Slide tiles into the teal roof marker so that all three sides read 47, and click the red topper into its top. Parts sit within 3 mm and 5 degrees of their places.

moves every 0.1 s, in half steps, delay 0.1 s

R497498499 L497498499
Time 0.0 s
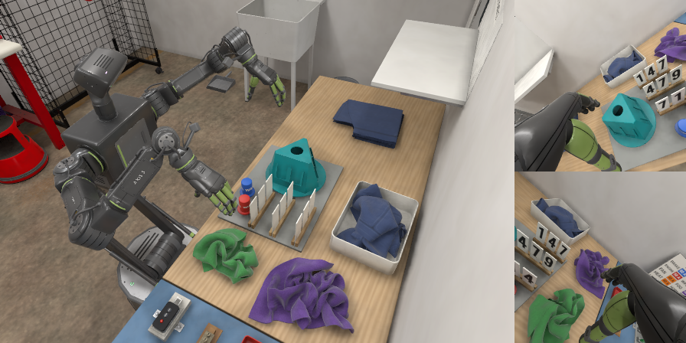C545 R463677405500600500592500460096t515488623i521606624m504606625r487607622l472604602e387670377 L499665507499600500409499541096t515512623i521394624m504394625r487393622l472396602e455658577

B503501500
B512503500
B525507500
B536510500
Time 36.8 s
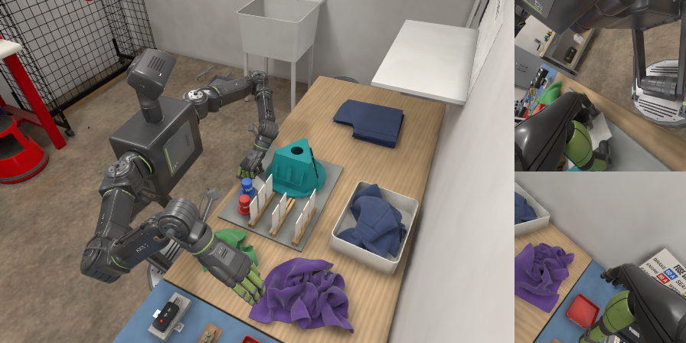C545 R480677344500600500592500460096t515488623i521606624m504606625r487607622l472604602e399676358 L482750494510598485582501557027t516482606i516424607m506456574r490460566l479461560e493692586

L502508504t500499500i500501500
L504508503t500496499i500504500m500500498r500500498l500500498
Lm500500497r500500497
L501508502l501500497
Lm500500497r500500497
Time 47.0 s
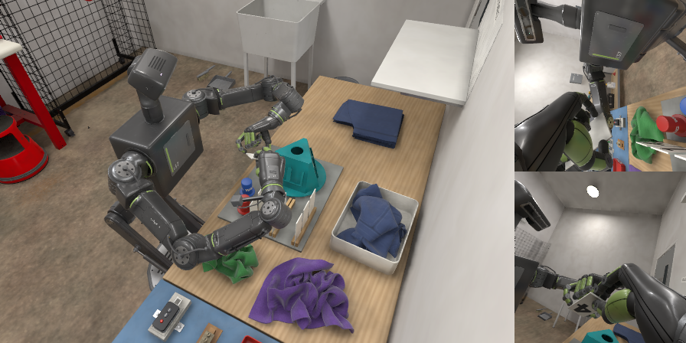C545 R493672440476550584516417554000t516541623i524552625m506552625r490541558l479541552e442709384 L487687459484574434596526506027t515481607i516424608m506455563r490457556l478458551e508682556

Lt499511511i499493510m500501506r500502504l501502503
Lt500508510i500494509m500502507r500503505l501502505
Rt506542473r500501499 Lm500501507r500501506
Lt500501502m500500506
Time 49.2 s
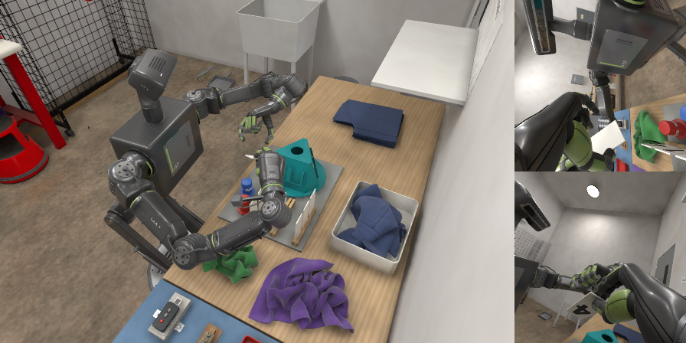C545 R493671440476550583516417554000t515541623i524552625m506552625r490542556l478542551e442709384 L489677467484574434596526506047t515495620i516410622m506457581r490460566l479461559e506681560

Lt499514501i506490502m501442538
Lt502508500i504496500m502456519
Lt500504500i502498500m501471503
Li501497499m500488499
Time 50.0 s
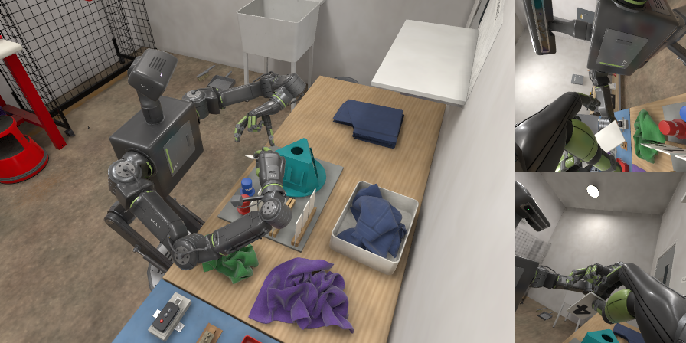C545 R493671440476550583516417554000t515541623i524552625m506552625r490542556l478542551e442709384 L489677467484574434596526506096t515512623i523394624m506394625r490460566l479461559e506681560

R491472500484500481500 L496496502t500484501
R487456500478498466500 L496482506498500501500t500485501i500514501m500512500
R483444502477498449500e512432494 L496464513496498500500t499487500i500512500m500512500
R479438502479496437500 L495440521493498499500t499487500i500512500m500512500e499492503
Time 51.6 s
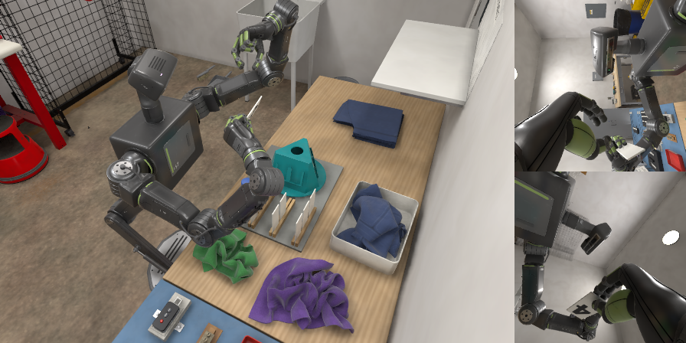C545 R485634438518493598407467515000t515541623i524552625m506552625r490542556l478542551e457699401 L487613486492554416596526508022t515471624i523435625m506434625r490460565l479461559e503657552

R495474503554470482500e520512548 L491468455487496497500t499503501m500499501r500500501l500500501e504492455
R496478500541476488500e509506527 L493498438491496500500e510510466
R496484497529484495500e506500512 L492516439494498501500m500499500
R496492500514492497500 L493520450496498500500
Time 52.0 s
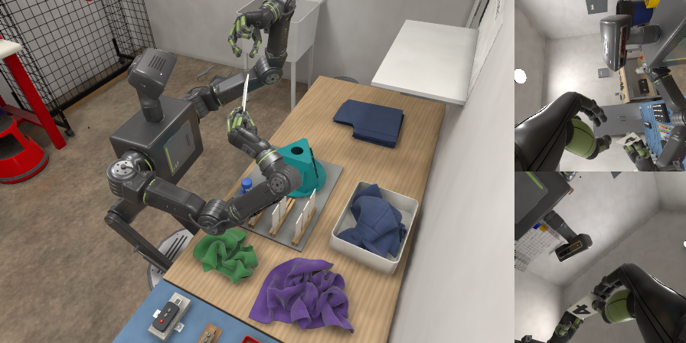C545 R484628438497458591403478486000t515541623i524552625m506552625r490542556l478542551e459701408 L486608477495547412596527508024t515472624i523434625m506434626r490460566l479461560e505657545

L493516463
L495508480497500499500
hold
R497498499
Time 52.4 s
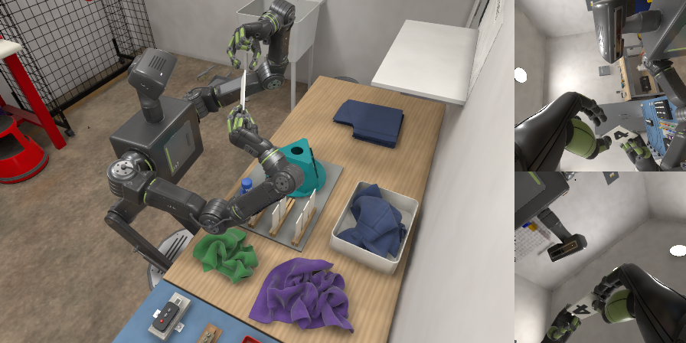C545 R483627438494454589404480483000t515541623i524552625m506552625r490542556l478542551e459702409 L485611470495545411596526508024t515473625i523434625m506434625r490460566l479461560e506659543

Rt505541473r500501500
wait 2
R495498498 L495498498
hold
R495498498
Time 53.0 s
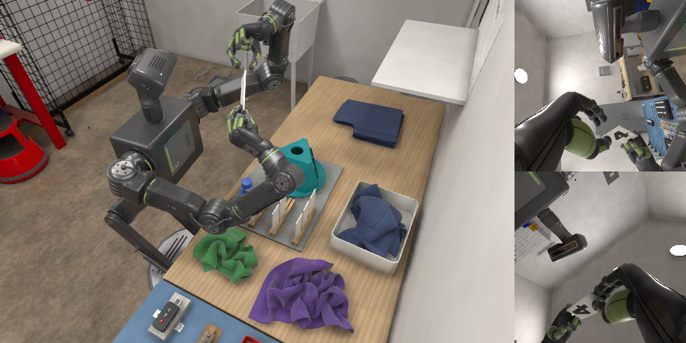C545 R483627438494455589404479483000t515541623i524552625m506552625r490543556l478542551e459701409 L485611471495545411596526508024t515473625i523434625m506434625r490460566l479461560e506659543

hold
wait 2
L494506492502500499500
L491512487504502498500
L491516478
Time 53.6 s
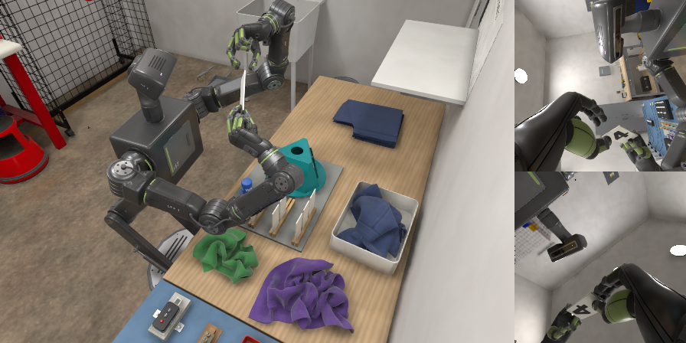C545 R483627438494455589404479483000t515541623i524552625m506552625r490543556l478542551e459702409 L485612470495546411596526508024t515473625i523434625m506434625r490460566l479461560e506660542

L493516472502502499500
L495514473
L496510479
L495506489
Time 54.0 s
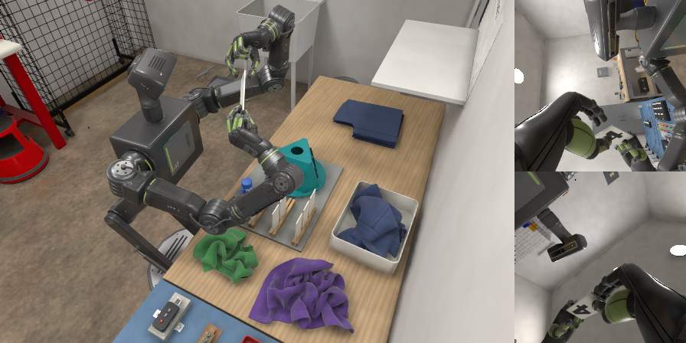C545 R483627438494454589404479483000t515541623i524552625m506552625r490543556l478542551e459702409 L484616464494547412596526507024t515473625i523434625m506434625r490460566l479461560e507662540

L496500496
hold
Rt505541474i494476486 Lt500494500i500504500m500505500
hold
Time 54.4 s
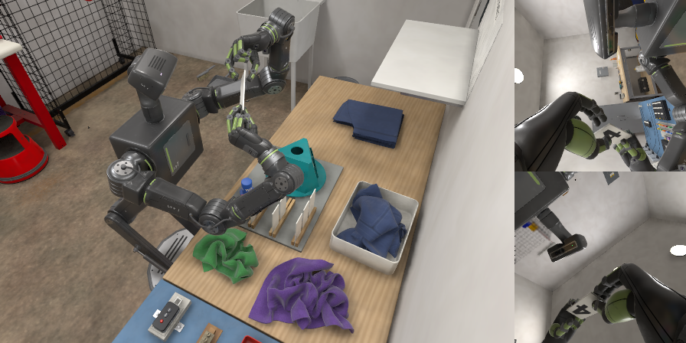C545 R483627438494455589404479483000t515541623i524552625m506552625r490543556l478542551e459702409 L484616464494547412596526507023t515472625i523434625m506434625r490460566l479461560e507662539

Lt500494500i500504500m500505500
Lt500495500i500504500m500506500
Lt500495500i500504500m500505500
Lt500495500i500504500m500506500
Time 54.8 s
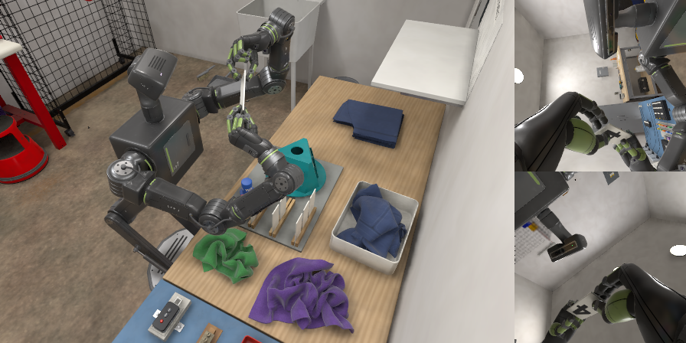C545 R483627438494455589404479483000t515541623i523552625m506552625r490543556l478542551e459702409 L484616464494547412596526507009t515465625i523440625m506442626r490460566l479461560e507662539

Lt500495500i500504500m500506500
Lt500495500i500504500m500506500
Li500505500m500503499
Lt500500499i500505500m500500499
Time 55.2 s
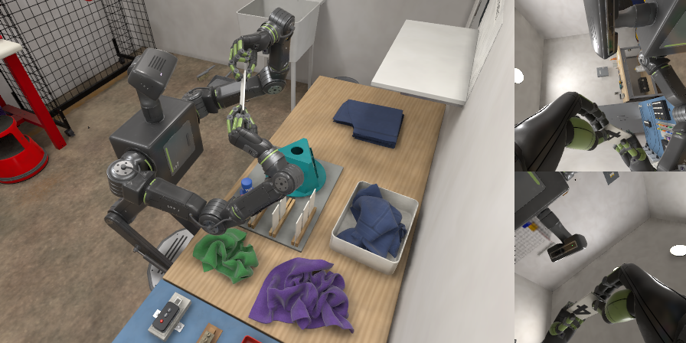C545 R483627438494455589404479483000t515541623i523552625m506552625r490543556l478542551e459702409 L484616464494547412596526507001t515461625i523444625m506446626r490460566l479461560e507662539

Li500505500
Lt501487496i499504498m499507497l500500499
Lt504468486i497511494m499516492r500500498l500500498
Rt503532483i496481491m498482490 Lt507454473i495519489m498522487r500500497l501500497
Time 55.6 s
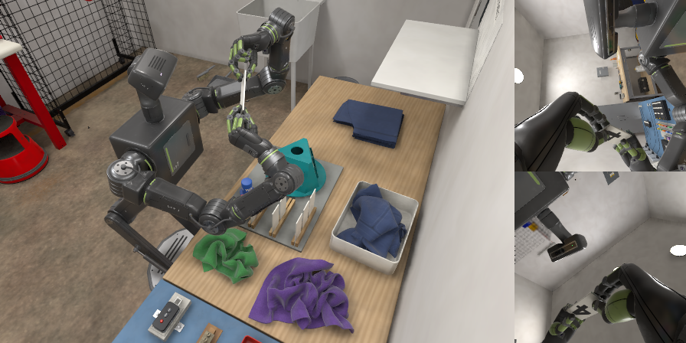C545 R483627438494455589404479483000t515541623i523552625m506552625r490543556l478542551e459702409 L484616464494547412596526507000t515460625i523446625m505447625r490460566l478461559e507662539

Rt501512496i499493497m500494497 Lt508453469i495522488m499524485
Rt500499500i500501500m500501500 Lr500500497l501499497
Rt500497500i500503500m499503500 Lr500500497
Rt499496500i499505500m499505500 Lt507455470i495522488l500500498
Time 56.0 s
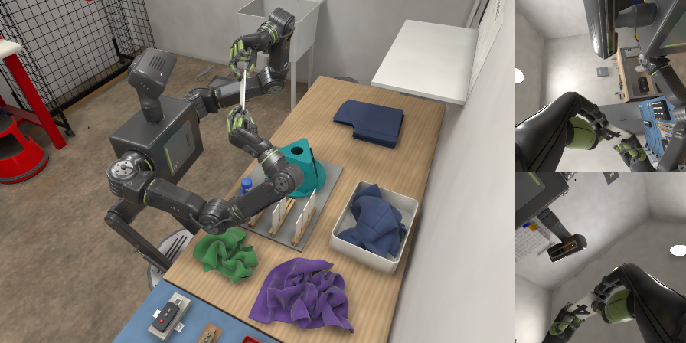C545 R483627438494455589404479483002t516538624i523555625m506554625r490543556l478542551e459702409 L484616464494547412596526507000t516459624i523446625m506447625r490460562l479460556e507662539

Rt499490500i500511500m500512500r500499502l500498504 Lt506455470r500500497l500500498
Rt499489500i500509500m500510500r500498506l500499503
Rt500493500r500499504l501498506 Lr500499497l500499498
Rt500499500l501499503
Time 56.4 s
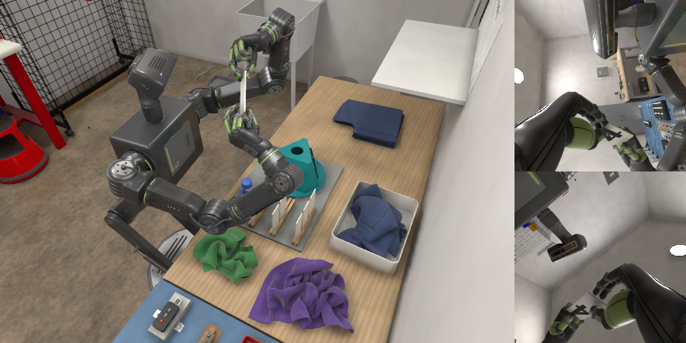C545 R483627438494454589404479483022t515528624i523564625m506564625r490541561l478540554e459702409 L484616464494547412596526507000t516459624i523446625m506447625r490460559l479460553e507662539

Rr500498504l500500502
R496500497l500500502 Lm497524484r500499498l500499498
R496504488
R499510476r500500502
R499516462l500500502 Lr499499499
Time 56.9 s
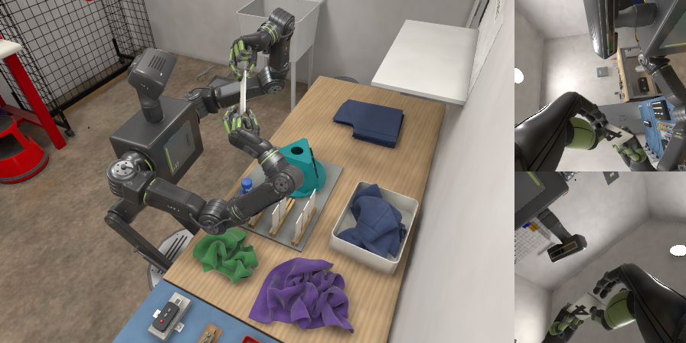C545 R483628437494455589404479483021t515529624i523565625m506565625r490539565l478539558e459702408 L484616464494547412596526507000t516459624i523446625m506447625r490458556l478458551e507662539

R498520456r500501501
R498518461
R498514470
R497506486
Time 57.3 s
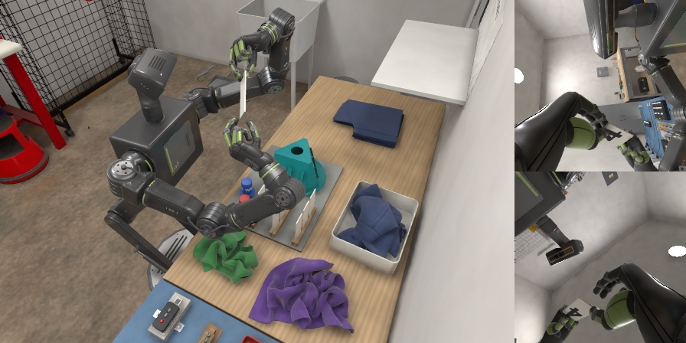C545 R484632428494454589404479483021t515529624i523565625m506565625r490540566l478540559e458702405 L484616463494547412596526507000t516459624i523446625m506447625r490458556l478458551e507662539

hold
hold
R497498499
R497498499
R496498497500502500500 L498500501500498500500
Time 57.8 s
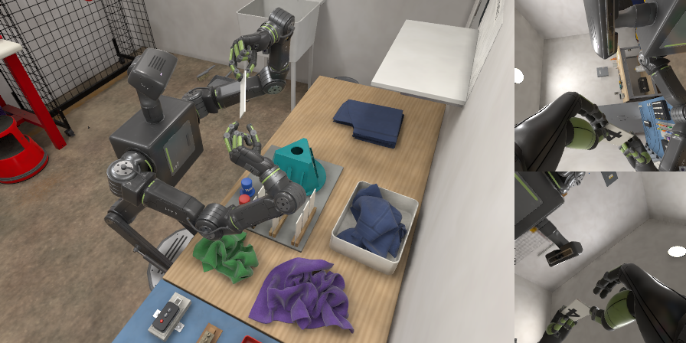C545 R484633427494454589404480483021t515529624i523565625m506565625r490540566l478540559e457702405 L484616464494547412596526507000t516459624i523446625m506447625r490458556l478458551e507662539

R495502491493510499500 L502508508504492498500
R492506479484520499500 L508520516509482495500
R486512464473534500500 L518536527517468494500e493500562
R485518452465546502500 L527550536523454493500
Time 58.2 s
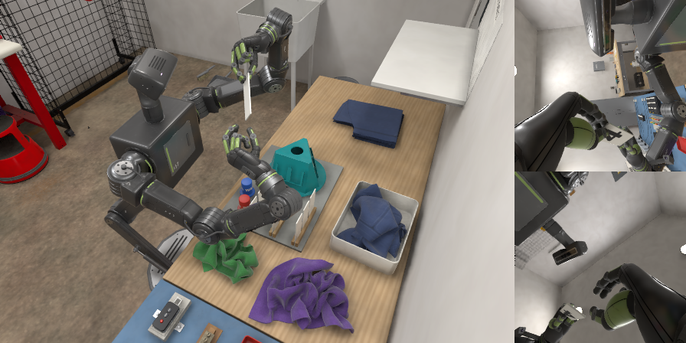C545 R484635423508465593402479500021t515529624i523565625m506565625r490540566l478540559e454702397 L487621467507553415595522522000t516459624i523446625m506447625r490458556l478458551e506662547

R484520446459554507500e434490405 L535558543529444495500t505455471m497524483r500499500
R483520444455558514500 L538564544530440498500
R482524442456558520500 L540566545532440502500
R483524444461558524500 L542568544532438506500
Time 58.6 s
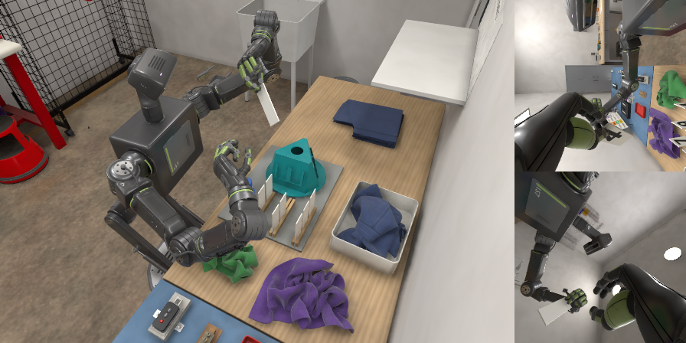C545 R482641411548497588414478546021t515529624i523565625m506565625r490540566l478540559e439700378 L497636477540569440577511563000t515459624i523446625m506448625r490457556l478458551e502662564

R486522446465558529500 L544566543530438510500
R487522448467558532500 L544566543529438512500
R488522450472558537500e414476449 L544566543526438516500e481492530
R488522450478560540500 L545566540523436520500
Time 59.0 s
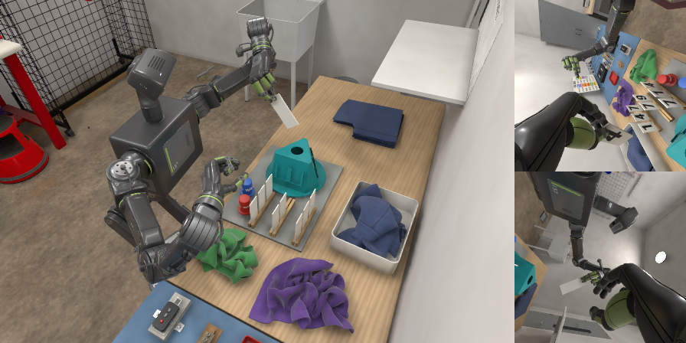C545 R481648398577531556448477583021t515529624i523565625m506565625r490540566l478540559e421696365 L507652487552583478540499592000t515459624i523446625m506448625r490457556l478458551e498661572

R491522451483560542500 L544566538522438520500
R493522450489558544500 L544566538518440522500
R497524450497558547500 L543566536514442524500
R497524450501558547500 L541568533512446523500
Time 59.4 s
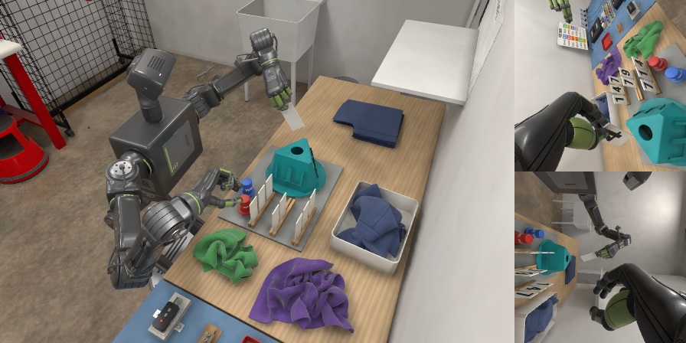C545 R480654385577561518497475597021t515529624i523565625m506565625r490540566l478540559e407690360 L517667497539591512497489599000t515459624i523446625m506448625r490457556l478458551e497663575

R496524448507558546500 L537568528510450520500
R495524446514560545500 L531566527507454519500
R497524445519560542500 L524564521505460518500e498516510
R499526445524558539500 L517562516503466514500
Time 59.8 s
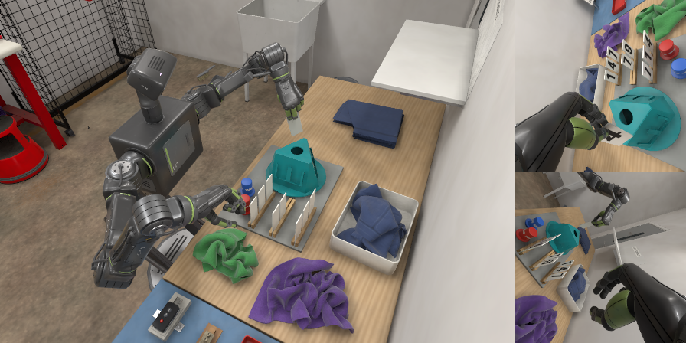C545 R479661372555583495547475585021t515529624i523565625m506565625r490540566l478540559e401685358 L523682503518594527466480592000t515459624i523446625m506448625r490457556l478458551e497667577

R498526443529558535500 L512552510501474511500
R497526441531558531500 L507538505499482507500
R497526441536556527500 L502518504
R495524446535552520500e477496498 L499504503500498500500
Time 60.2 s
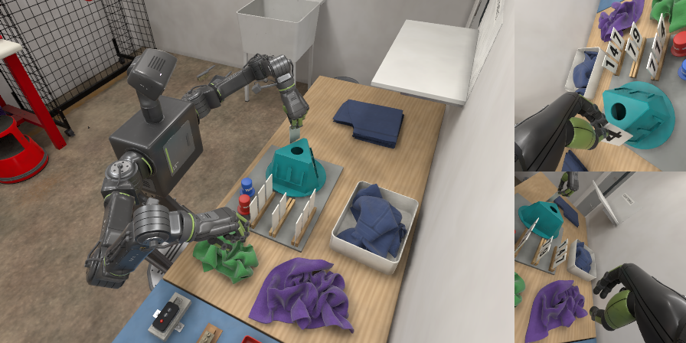C545 R478669358529596501585474546021t515529624i523565625m506565625r490540566l478540559e398684357 L525691504508595529454477586000t515459624i523446625m506448625r490457556l478458551e497670578

R495520460527540513500e479500497 Lt504456471
R495512473519528506500
R498504487510514502500
R499498498
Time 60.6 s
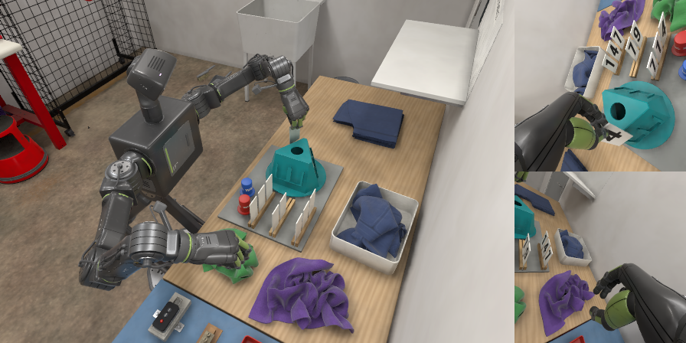C545 R477671353525596508593474527021t515529624i523565625m506565625r490540566l478540559e394684357 L525691504509595530454477586000t515459624i523446625m506448625r490457556l478458551e497670578

hold
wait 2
Lt505456472m497525483
R500498504
L499498503
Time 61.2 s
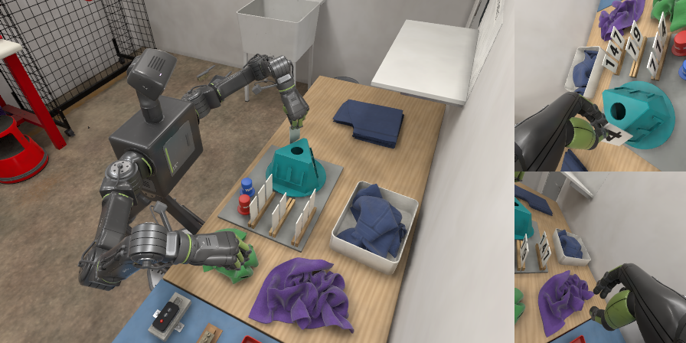C545 R478671353525596507593474527021t515529624i523565625m506565625r490540566l478540559e394684357 L525691504509595530454477586000t515459624i523446625m506448625r490457556l478458551e497670578

R500498504 L500498504
hold
hold
hold
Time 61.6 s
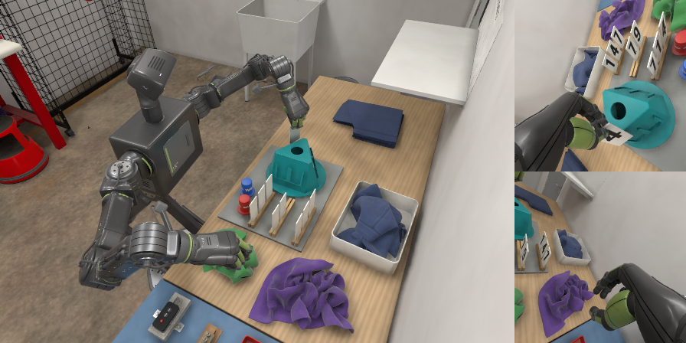C545 R478671354525596507592474527021t515529624i523565625m506565625r490540566l478540559e395684357 L525691504509595530454477586000t515459624i523446625m506448625r490457556l478458551e497670578

L498504496498498501500
L498508492
L497512490499498503500
L498512492
L500512496498500501500
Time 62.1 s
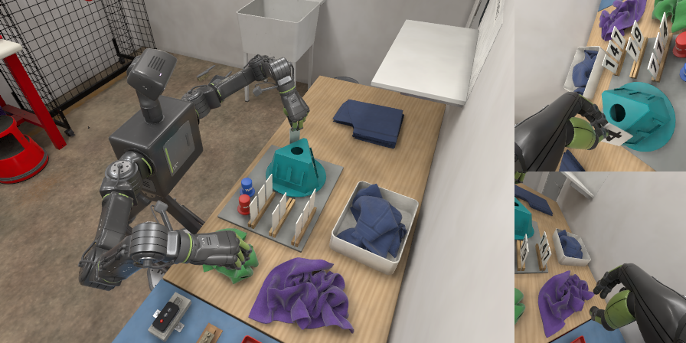C545 R478671354525596507592474527021t515529624i523565625m506565625r490540566l478540559e395684357 L525693503507595529453477586000t515459624i523446625m506448625r490457556l478458551e497670577

L499510498497500499500
L499508503t504456472m497525482
L497508504
L492510502
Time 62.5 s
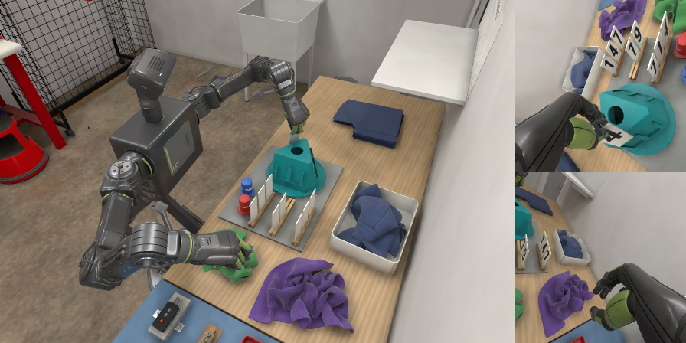C545 R478671354525596507592474527021t515529624i523565625m506565625r490540566l478540559e395684357 L525696502507596528453478586000t515459624i523446625m506448625r490457556l478458551e497672578

L489510501498500501500
L501510506495498507500
L512510514493496513500
L511508512494498510500
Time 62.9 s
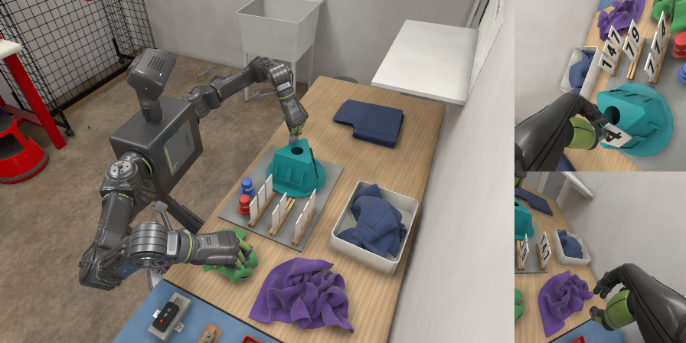C545 R478671354525596507592473527021t515529624i523565625m506565625r490540566l478540559e395684357 L524698503503597526453479586000t515459624i523446625m506448625r490457556l478458551e496673580

hold
hold
L498496501
L499498503500498500500
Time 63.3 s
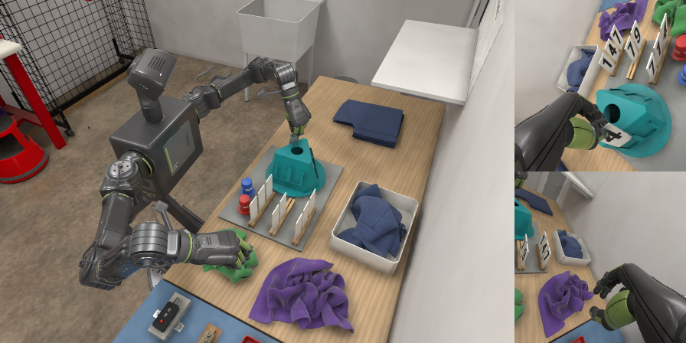C545 R478671354525596507592474527021t515529624i523565625m506565625r490540566l478540559e395684357 L525699503500597524454479586000t515459624i523446625m506448625r490457556l478458551e496674580

L503502505499498503500
L506508508497498508500
L511518512495498512500
L513526516496496513500
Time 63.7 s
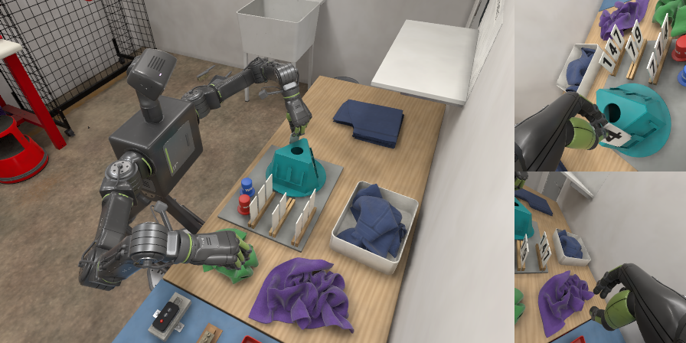C545 R478671354525596507592474527021t515529624i523565625m506565625r490540566l478540559e395684357 L526700504496597523453478586000t515459624i523446625m506448625r490457556l478458551e496675581

L506532517496496511500
L501534515499498507500
L496532511
L496522506t502466482i497516492m498520487
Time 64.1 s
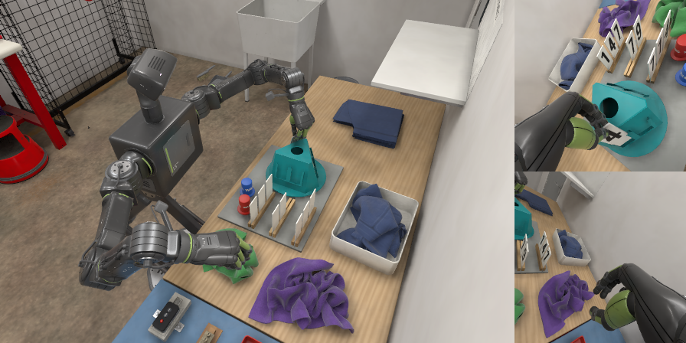C545 R478671354525596507592474527021t515529624i523565625m506565625r490540566l478540559e395684357 L527707507488597521453476585000t515459624i523446625m506448625r490457556l478458551e494679584

L496512504t500487496i499506498m499507497
L497506504t500501500i499499500m500499500
Lt500502499i497496500m500497500
Lt500504499i500495500m500495500
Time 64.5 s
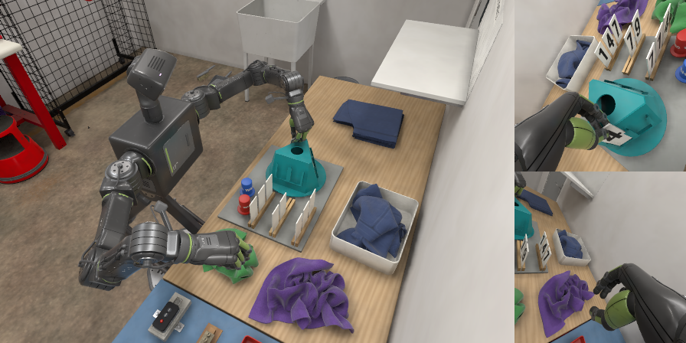C545 R478671354525596507592473527021t515529624i523565625m506565625r490540566l478540559e395684357 L527709507489597521453476585000t515461625i524446625m506446626r490457556l478458551e494679584

L497502504501500502500t500509499i500490500m500491500r500502504l500502504
Lm500492500r500501503l500501503
Lt500505500i500497500m500496500r500502507l501502506
Lt500501501i500500501r500500504
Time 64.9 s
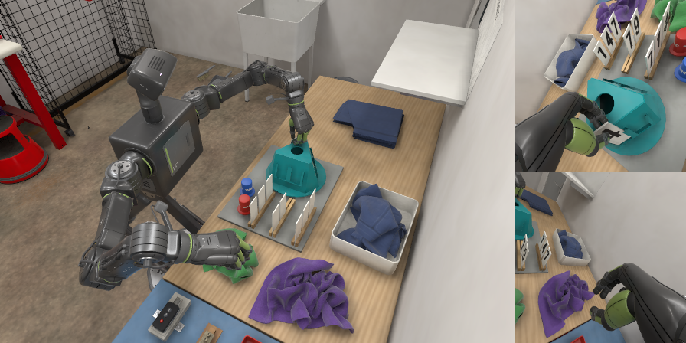C545 R478671354525596507593474527021t515529624i523565625m506565625r490540566l478540559e395684357 L527710508488597522453475585017t515469624i523437625m506438625r490458559l478460554e494679584

Lr500500504l500500503
L500494500t500503500i500496501m500496500r500500502l500500502
L501482497499498498500i500494500r500500502l500500502e501486497
L500466491497496499500i500495500
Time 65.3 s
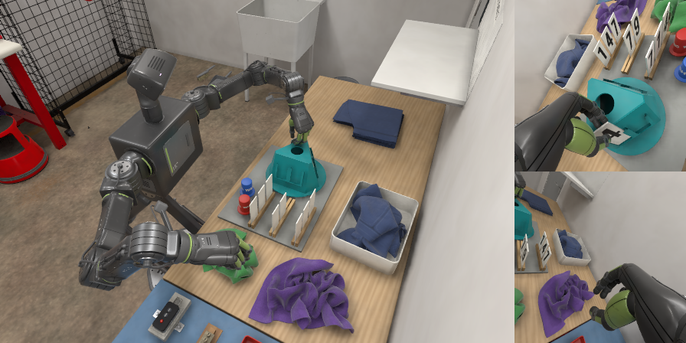C545 R478671354525596507592474527021t515529624i523565625m506565625r490540566l478540559e395684357 L527709508488597522453475585019t515470624i524436626m506436625r490459564l478460558e494678584

L491454478496490497500i500499500r500500502
L480454461494484496500r500501501
L462468438492478493500r500501501
L447486422489474492500
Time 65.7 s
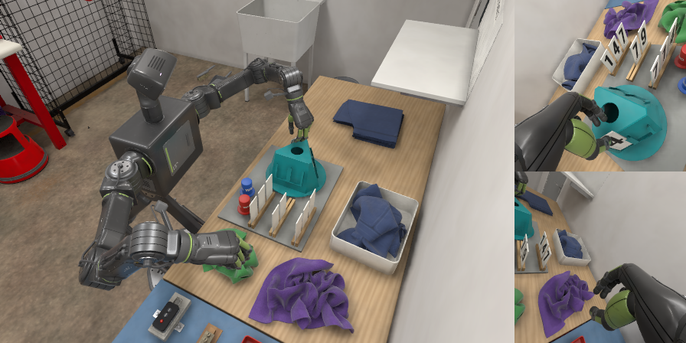C545 R478671354525596507592474527021t515529624i523565625m506565625r490540566l478540559e395684357 L525701501488598517445479581024t515472624i524434626m506434625r490459566l478461559e497674579

L440498412489470492500
L437504411489468492500
L436516414488468490500e527478430
L439530419488468490500e526482419
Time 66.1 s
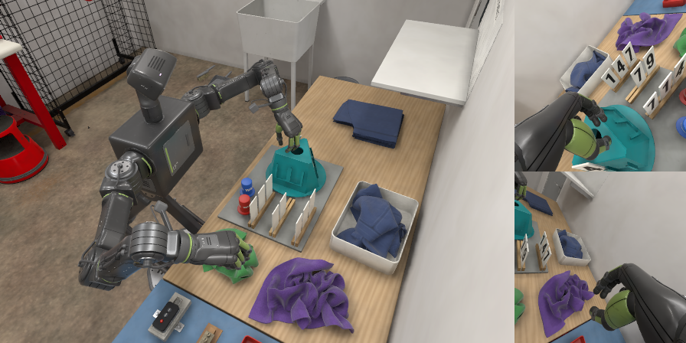C545 R478671354525596507593474527021t515529624i523565625m506565625r490540566l478540559e395684357 L512701482492599508428489568024t515472624i524434626m506434625r490460566l478461559e503670567

L444542425490468489500e527490412
L454548436491472491500e524500414
L467540456492480493500e513500433
L478528475496486496500e508502453
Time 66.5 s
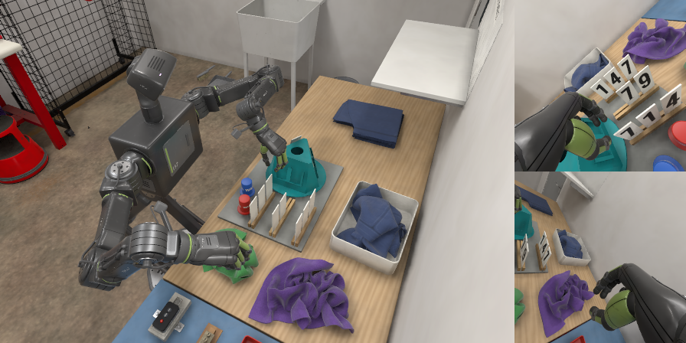C545 R478671353525596508592474527021t515529624i523565625m506565625r490540566l478540559e395684357 L502711466499600501414498552024t515472624i524434626m506434625r490460566l478461559e507669550

L488512490
hold
hold
hold
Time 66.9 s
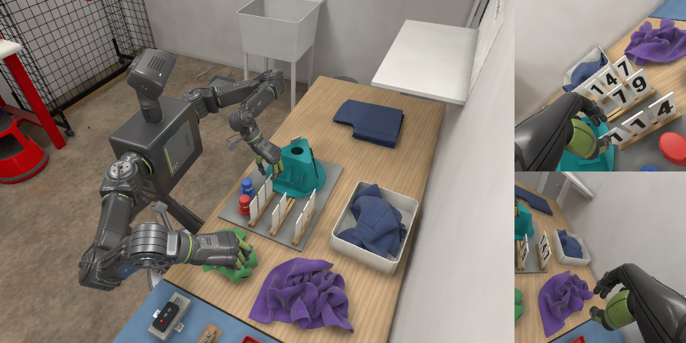C545 R478671354525596507592474527021t515529624i523565625m506565625r490540566l478540559e395684357 L500713464500600500412500548024t515472624i524434626m506434625r490460566l478461559e508669547

hold
L499502503
L499514503
L500526504500502500500t500496501i500506500m500505500
L498532505
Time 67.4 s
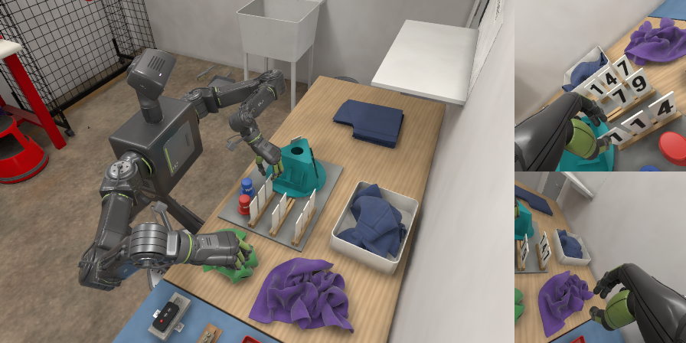C545 R478671353525596508592473527021t515529624i523565625m506565625r490540566l478540559e395684357 L500716464500600500412500548024t515472624i524434626m506434625r490460566l478461559e508671547

L497530504500502500500t500496500i500507500m500505500
L497518504t500494500i500507500m500505500
Lt500494500i500507500m500505500
Lt500495500i500507500m500505500
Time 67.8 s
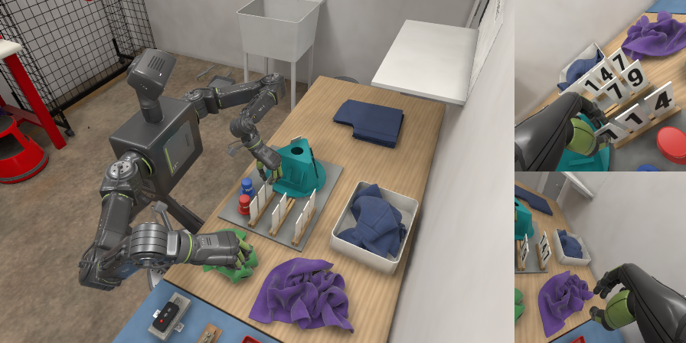C545 R478671353525596507592474527021t515529624i523565625m506565625r490540566l478540559e395684357 L500721464500600501413500549011t515467625i524442626m506440626r490460566l478461559e509674547

Lt500494499i500506499m500506499
Lt500494500m500505500
Lt500499500m500505500
Lt502482493i497511496m500506496r500500499l501500499
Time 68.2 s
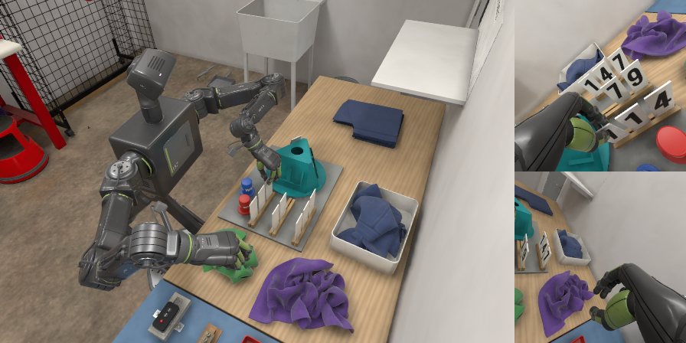C545 R478671353525596507592473527021t515529624i523565625m506565625r490540566l478540559e395684357 L500721464500600501413500549001t515463625i524447626m506447626r490460566l478461559e509674547

Lt505465481i494519491m499514490r500500497l501500497
L499492503t507454469i492525486m498519485
L499478503t507456471m498519487r500500497
L500460504500502500500t507456471i491526486m500520487r500500497l501500498
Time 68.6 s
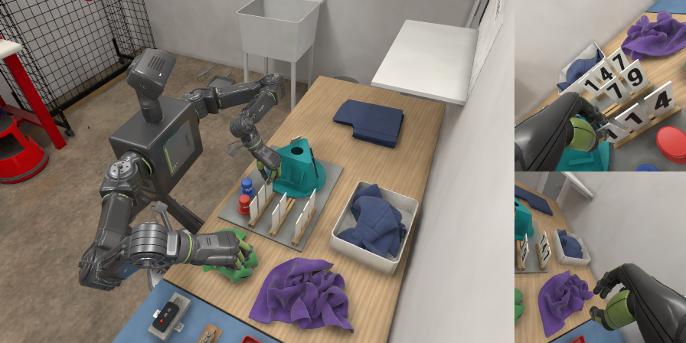C545 R478671353525596508592474527021t515529624i523565625m506565625r490540566l478540559e395684357 L500720464500600501413500549000t515460624i525449626m505448624r490460563l479461557e509673547

L499446507500504500500l501499498
L500430513503508501500m498519488r500500497l500499498
L502416521507514501500r500500497l500500498
L503406528509518500500e484454526
